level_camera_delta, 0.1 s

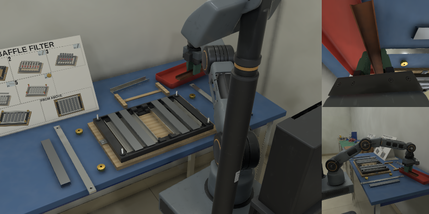R 153 717 1372, 0 100 -1, 64 0 -76, 29. Base. Camera 766, 1 56 83, 100 -1 0

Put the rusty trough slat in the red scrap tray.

R499500501500500500471 B526500500
